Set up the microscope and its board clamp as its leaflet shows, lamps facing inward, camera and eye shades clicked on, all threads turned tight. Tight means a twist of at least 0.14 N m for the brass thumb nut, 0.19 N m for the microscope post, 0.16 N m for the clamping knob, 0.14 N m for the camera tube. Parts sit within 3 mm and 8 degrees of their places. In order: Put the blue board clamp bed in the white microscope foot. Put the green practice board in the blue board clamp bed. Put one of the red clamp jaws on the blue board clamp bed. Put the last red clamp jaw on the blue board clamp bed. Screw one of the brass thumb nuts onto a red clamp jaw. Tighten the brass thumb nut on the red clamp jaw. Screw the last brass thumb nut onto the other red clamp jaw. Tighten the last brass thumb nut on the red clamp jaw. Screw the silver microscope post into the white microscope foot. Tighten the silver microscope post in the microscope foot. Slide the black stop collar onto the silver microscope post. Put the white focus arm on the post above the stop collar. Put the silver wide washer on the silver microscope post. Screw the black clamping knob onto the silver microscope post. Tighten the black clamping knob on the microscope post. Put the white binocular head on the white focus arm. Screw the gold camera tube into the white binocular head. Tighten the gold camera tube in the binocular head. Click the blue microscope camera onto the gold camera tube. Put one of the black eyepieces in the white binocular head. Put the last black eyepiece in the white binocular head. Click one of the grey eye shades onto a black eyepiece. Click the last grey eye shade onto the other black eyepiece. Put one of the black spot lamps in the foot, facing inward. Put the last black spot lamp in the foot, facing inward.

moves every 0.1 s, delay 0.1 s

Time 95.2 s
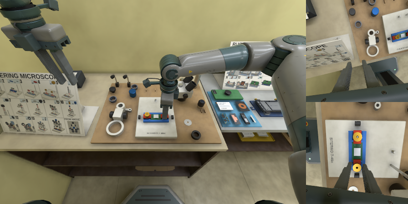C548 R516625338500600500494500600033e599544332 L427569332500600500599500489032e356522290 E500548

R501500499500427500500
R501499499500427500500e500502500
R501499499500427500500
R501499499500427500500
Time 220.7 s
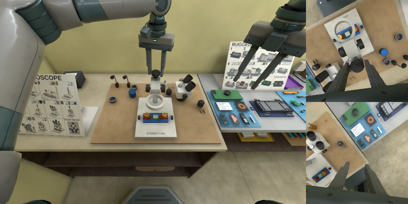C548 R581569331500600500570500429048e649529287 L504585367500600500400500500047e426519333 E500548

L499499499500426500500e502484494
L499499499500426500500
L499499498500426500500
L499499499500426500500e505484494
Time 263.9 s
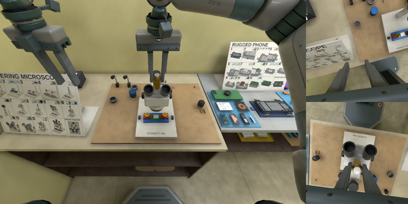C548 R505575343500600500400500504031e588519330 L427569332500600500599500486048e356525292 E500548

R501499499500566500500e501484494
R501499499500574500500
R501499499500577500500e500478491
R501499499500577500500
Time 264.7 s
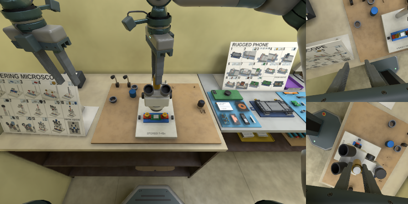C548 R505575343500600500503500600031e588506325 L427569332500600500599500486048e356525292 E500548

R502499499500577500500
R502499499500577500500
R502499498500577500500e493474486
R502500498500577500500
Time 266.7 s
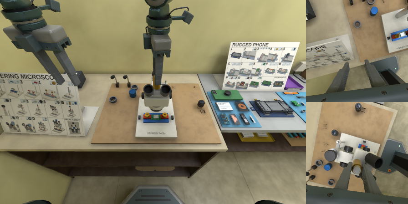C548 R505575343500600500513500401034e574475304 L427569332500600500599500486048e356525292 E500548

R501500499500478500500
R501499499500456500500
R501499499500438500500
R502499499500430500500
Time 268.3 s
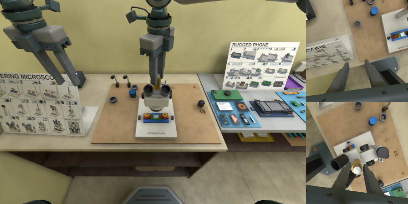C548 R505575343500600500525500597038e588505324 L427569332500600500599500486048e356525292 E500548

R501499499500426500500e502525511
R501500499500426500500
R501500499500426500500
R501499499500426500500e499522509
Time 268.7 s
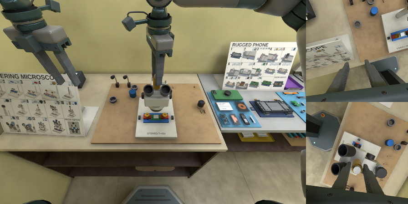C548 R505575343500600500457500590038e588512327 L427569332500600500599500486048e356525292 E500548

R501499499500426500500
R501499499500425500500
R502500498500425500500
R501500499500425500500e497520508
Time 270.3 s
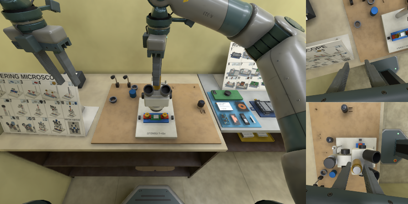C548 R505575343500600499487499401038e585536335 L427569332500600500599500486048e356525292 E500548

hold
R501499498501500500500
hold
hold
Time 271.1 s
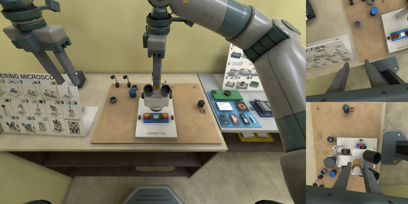C548 R505575343500600500487500401031e584536335 L427569332500600500599500486048e356525292 E500548

hold
R501499499500505500500e501495499
R501499499500526500500e508469492
R501500499500549500500e511458488
R501500499500568500500
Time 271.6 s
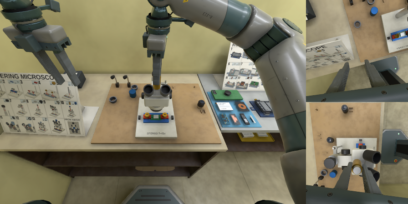C548 R505575343500600500475500403031e586530333 L427569332500600500599500486048e356525292 E500548

R501500499500576500500
R501500499500579500500e503478493
R501500499500580500500
R501500499500580500500e502477492
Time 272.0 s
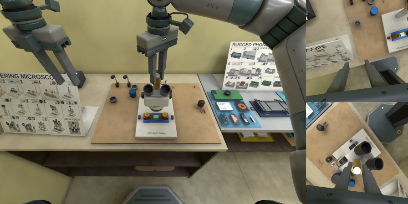C548 R505575343500600500408500460031e588521331 L427569332500600500599500486048e356525292 E500548

R501500499500580500500
R502500499500580500500
R502500499500580500500
R502500499500577500500e499480492
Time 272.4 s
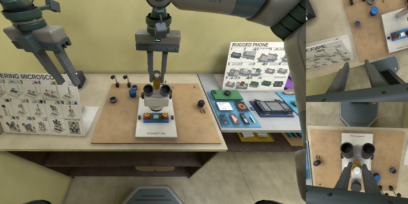C548 R505575343500600500410500543031e588514328 L427569332500600500599500486048e356525292 E500548

R502500499500574500500
R502500499500574500500e499485494
R502500499500576500500
R502500499500578500500
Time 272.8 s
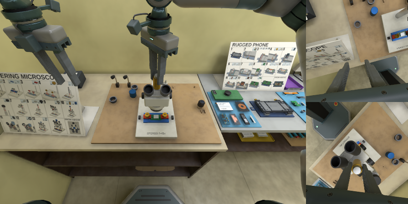C548 R505575343500600501460500591031e588508326 L427569332500600500599500486048e356525292 E500548

R502500499500579500500e496478490
R502500499500580500500
R502500499500580500500
R502500499500580500500e493474486
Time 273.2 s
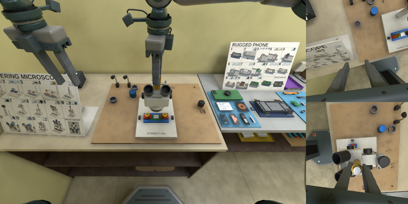C548 R505575343500600500542500591031e587501322 L427569332500600500599500486048e356525292 E500548

R502500498500580500500
R502500498500580500500
R501500498500580500500e488471483
R501500498500580500500
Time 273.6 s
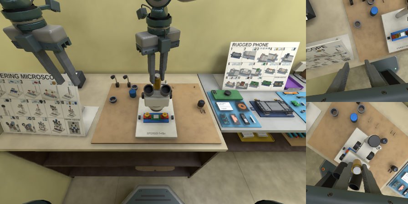C548 R505575343500600500596500527031e585492317 L427569332500600500599500486048e356525292 E500548

R501500498500580500500
R501500498500580500500
R501500498500580500500e479469479
R501500498500580500500
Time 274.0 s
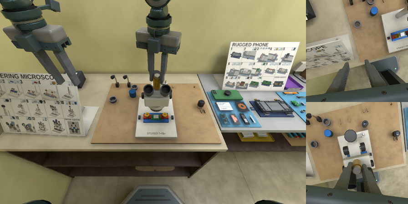C548 R505575343500600500583500445031e580483311 L427569332500600500599500486048e356525292 E500548

R501500498500580500500
R501500498500581500500
R501500498500579500500e463469471
R501500499500561500500
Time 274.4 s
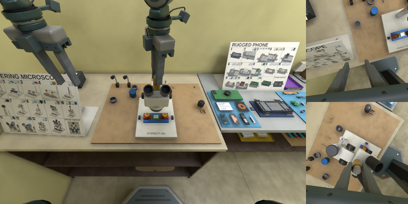C548 R505576343500600500512500401031e572473303 L427569332500600500599500486048e356525292 E500548

R501499499500537500500
hold
hold
hold
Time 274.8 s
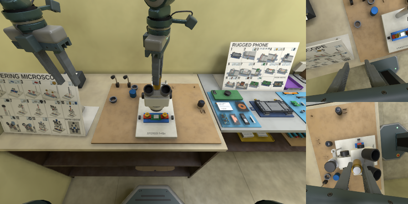C548 R505575343500600500470500405031e567469298 L427569332500600500599500486048e356525292 E500548

hold
R501499499500500500510
R501500499500496500507
R501500499500478500500
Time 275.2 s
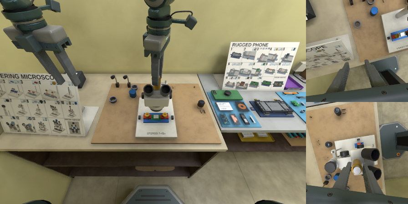C548 R505575343500600500469500405041e567469298 L427569332500600500599500486048e356525292 E500548

R501500499500456500500
R501499499500438500500
R502499499500430500500
R502499499500427500500
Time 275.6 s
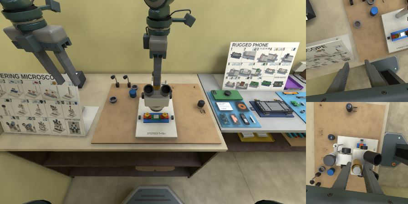C548 R505576343500600500523500403038e574475304 L427569332500600500599500486048e356525292 E500548

R501499499500426500500
R501499499501426500500e518530523
R501499499500426500500
R501500499500426500500
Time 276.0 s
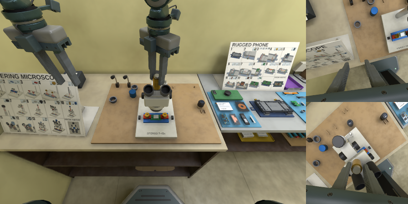C548 R505575343500600500586500449038e580483311 L427569332500600500599500486048e356525292 E500548

R501500499500426500500
R501500499500426500500e512529520
R501499499500426500500
R501499499500426500500
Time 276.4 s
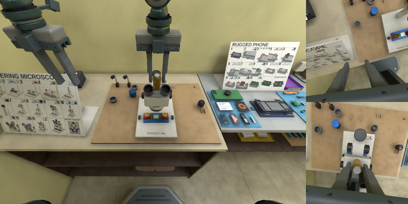C548 R505575343500600500599500516038e585492317 L427569332500600500599500486048e356525292 E500548

R501499499500426500500
R501500499500426500500e507528515
R501500499500426500500
R501500499500426500500
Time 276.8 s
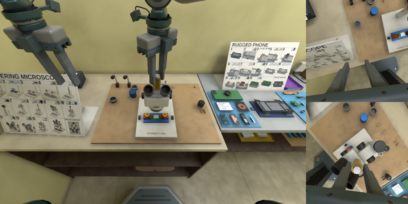C548 R505576343500600500557500582038e587501322 L427569332500600500599500486048e356525292 E500548

R501499499500426500500e504525512
R501499499500426500500
R501499499500426500500
R501500498500426500500
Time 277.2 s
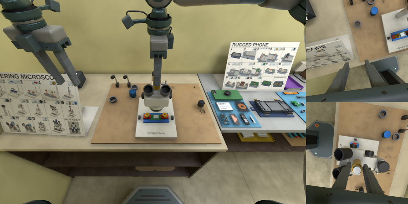C548 R505575343500600500471500596038e588508326 L427569332500600500599500486048e356525292 E500548

R502499499500426500500e500523510
R502500499500426500500
R501499499500426500500
R501499498500425500500e497522509
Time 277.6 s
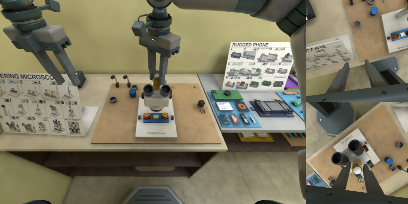C548 R505575343500600500416500555038e589516329 L427569332500600500599500486048e356525292 E500548

R501499499500425499500
R501500499500426499500
R501500499500426500500e496519507
R501500499500426500500
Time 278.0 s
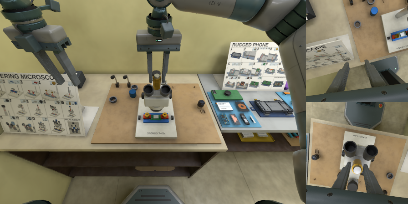C548 R505575343500600500405500468038e588522331 L427569332500600500599500486048e356525292 E500548

R501499499500426500500
R501499499500426500500
R501499499501429500500e497516505
R501500499501448500500
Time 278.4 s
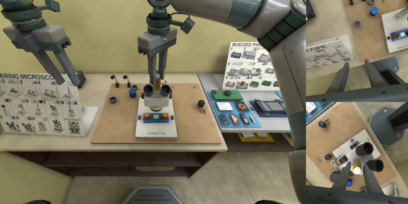C548 R505575343500600500456500410038e587528333 L427569332500600500599500486048e356525292 E500548

R501499498501469500500
R501499498
R501499499500496500500
R501499499
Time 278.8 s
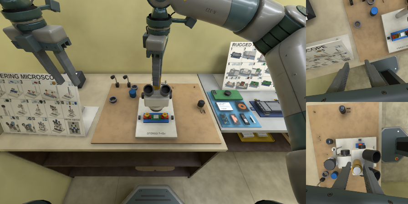C548 R505575343500600500481500402038e587529333 L427569332500600500599500486048e356525292 E500548

hold
R501499499500500500483
hold
hold
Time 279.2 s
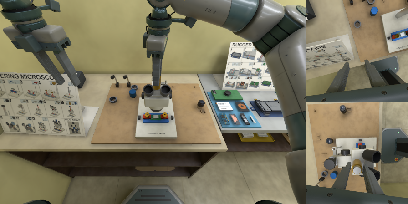C548 R505575343500600500482500402031e587529333 L427569332500600500599500486048e356525292 E500548

hold
R501499499500504500500
R501499499500524500500
R501499499500548500500
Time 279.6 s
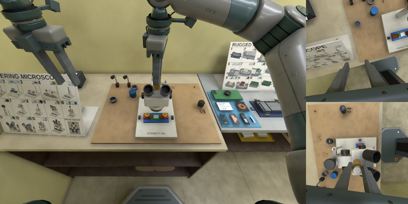C548 R505575343500600500471500404031e587529333 L427569332500600500599500486048e356525292 E500548

R501499499500567500500
R501499499500576500500e503484495
R501499499500578500500
R501500499500580500500e502479493
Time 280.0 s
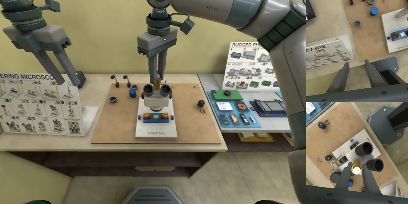C548 R505576343500600500417500445031e588524332 L427569332500600500599500486048e356525292 E500548

R501499499500580500500
R502499499500580500500
R502499499500580500500e501479492
R502499499500580500500
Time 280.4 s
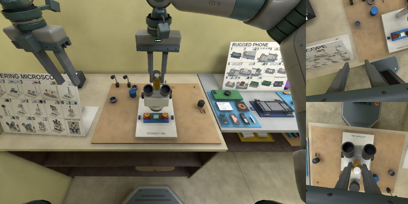C548 R505575343500600500407500537031e588517329 L427569332500600500599500486048e356525292 E500548

R502499499500581500500
R502499499500581500500e498477491
R502499499500581500500
R502499499500580500500e497475489
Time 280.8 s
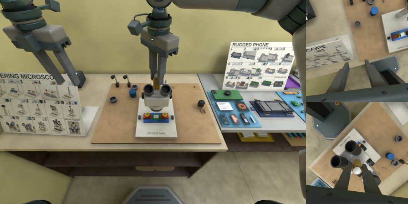C548 R505575343500600500469500595031e589510326 L427569332500600500599500486048e356525292 E500548

R502499499500580500500
R502499499499580500500e495474488
R502499499499580500500
R502499498500580500500
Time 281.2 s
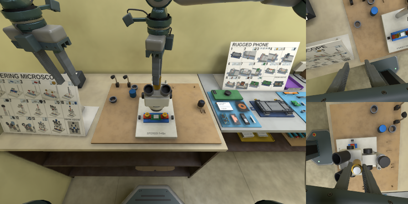C548 R505575343500600500542500591031e588502322 L427569332500600500599500486048e356525292 E500548

R502499498500580500500
R502499498500580500500e490472485
R502499498500580500500
R501499498500580500500
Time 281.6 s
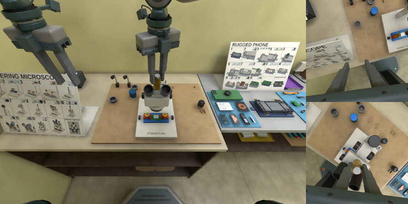C548 R505576343500600500596500527031e585493318 L427569332500600500599500486048e356525292 E500548

R501499498500581500500e484470481
R501499498500581500500
R501499498500580500500
R501499498500580500500
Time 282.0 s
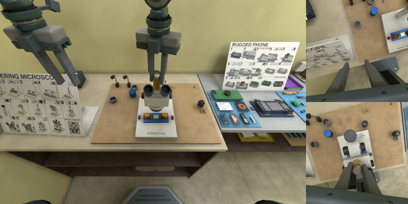C548 R505576343500600500583500444031e580483311 L427569332500600500599500486048e356525292 E500548

R501499498500580500500e474470477
R501499498500580500500
R501499498500580500500
R501499499500576500500
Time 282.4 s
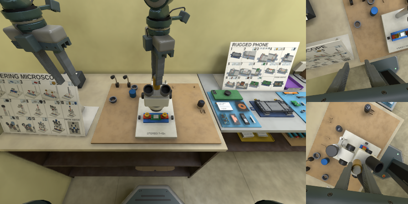C548 R505576343500600500501500400031e573474303 L427569332500600500599500486048e356525292 E500548

R501499499500556500500
R501499499500533500500
hold
hold
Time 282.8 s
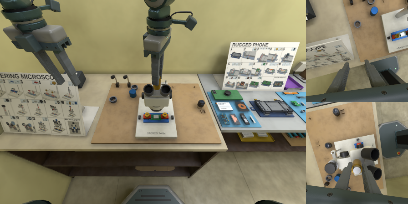C548 R505576343500600500464500407031e567469299 L427569332500600500599500486048e356525292 E500548

hold
hold
R501499499500500500510
R501499499500496500507
R501499499500477500500
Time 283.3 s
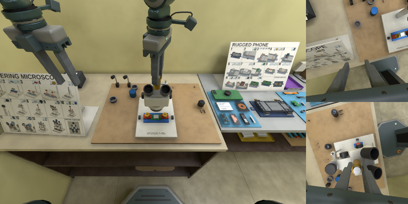C548 R505576343500600500463500407041e567469298 L427569332500600500599500486048e356525292 E500548

R501500499500455500500
R501500499500438500500
R502500499500429500500
R502499499500426500500
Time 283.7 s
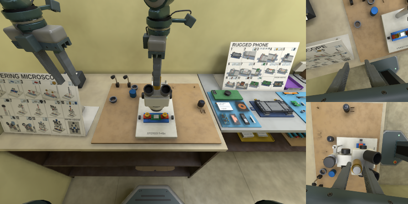C548 R505576343500600500517500401038e574475304 L427569332500600500599500486048e356525292 E500548

R501499499500425500500
R501499499500425500500
R501499499500429500500e515528522
R501499499500448500500
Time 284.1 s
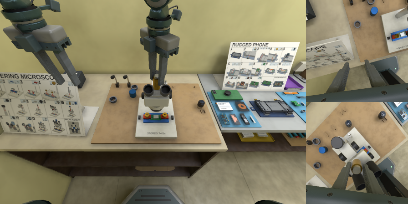C548 R505576343500600500577500436038e581484312 L427569332500600500599500486048e356525292 E500548

R501499499501469500500
hold
hold
hold
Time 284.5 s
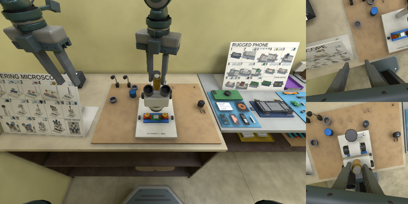C548 R505576343500600500595500468038e582487314 L427569332500600500599500486048e356525292 E500548

hold
R501500499500501500483
hold
hold
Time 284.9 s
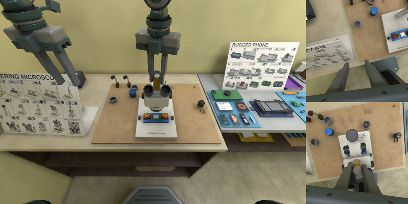C548 R505576343500600500595500468031e582486314 L427569332500600500599500486048e356525292 E500548

hold
R502500499500504500500
R502501499500523500500
R501503499500545500500
R501505499500563500500
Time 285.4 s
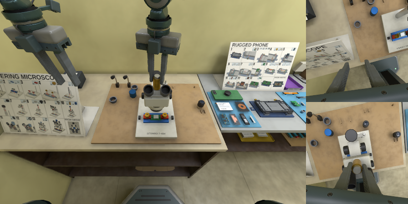C548 R505576343500600500587500451031e581485312 L427569332500600500599500486048e356525292 E500548

R501506499500570500500
R501507499500561500500
R502507499500548500500
R502506499500536500500e485488490
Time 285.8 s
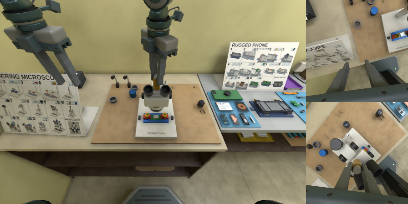C548 R505576343500600500543500410031e576478308 L427569332500600500599500486048e356525292 E500548

R502506499500531500500
R502506499500529500500
R502506499500527500500
R502506499499520500500
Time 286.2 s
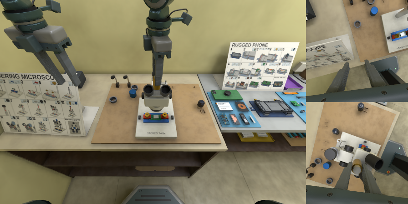C548 R505576343500600501511501401031e573474304 L427569332500600500599500486048e356525292 E500548

hold
hold
hold
hold
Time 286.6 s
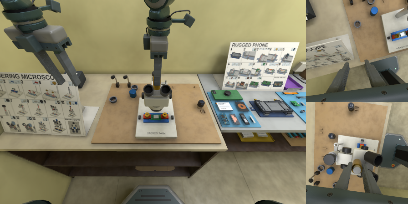C548 R505576343499600500498500400031e572473303 L427569332500600500599500486048e356525292 E500548

R501503499500501500510 L507506507500496500512
R501498499500500500508 L514514516500492500500
R500484499 L523524527500487500500
R503469498 L530531534500483500500
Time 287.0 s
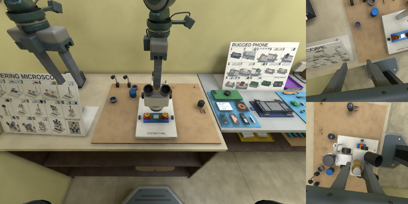C548 R505577343500600500498500400039e572473303 L429571335500600500600500491060e359525296 E500548

R514461496500498500500 L535536539501480500500
R529460494500496500500 L538538542501479500500
R547470492500493500500 L539540544501478500500e535511539
R561482490500492500500 L540540546501478500500e538511539
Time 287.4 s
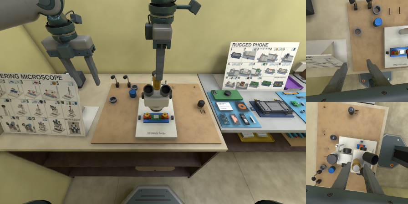C548 R512564342500600500501500400039e580470297 L441584349500600499599500515060e368528307 E500548

R570493488500492500500 L539540546501478500500
R573498487500492500500e570515484 L539540546501478500500
R574500487500492499500e573524485 L538540545501477500500
R573502487500491499500e576534488 L538541545501477500500
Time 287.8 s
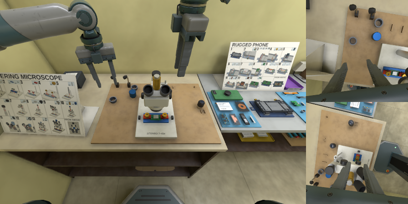C548 R530563339499600500509500400039e601473291 L451595361500600499594500535060e380533319 E500548

R574503488500491499500e575539486 L538540546502477500500
R574506488499491499500e574546486 L538540545501478500500
R574508488499492499500e570549483 L534540541502480500500
R572510488499492499500 L529539535501482500500
